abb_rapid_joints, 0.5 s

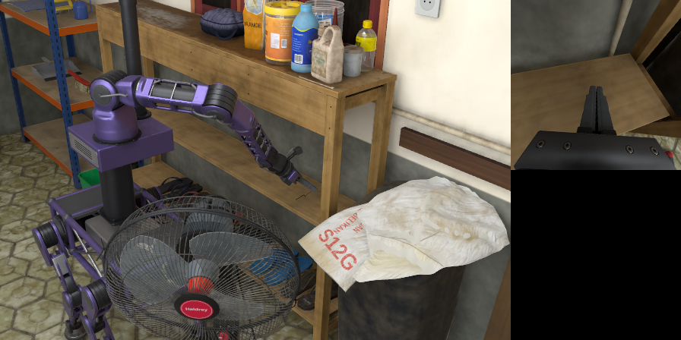R joints -30 86 39 88 9 -31 121, 336 598 639, 27 70 -66, 94 -35 1, 1. Torso joints 86. Camera 1659 -744 1676, -69 56 -46, 63 78 0
MoveAbsJ [-30.2,85.8,39.3,87.7,8.8,-31.0,121.0], vmax, fine, tool0;
g_MoveTo 0.9;
Set_torso [85.7];

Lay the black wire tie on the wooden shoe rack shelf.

MoveAbsJ [-30.3,86.8,39.8,86.6,8.0,-30.3,121.0], vmax, fine, tool0;
g_MoveTo 0.0;
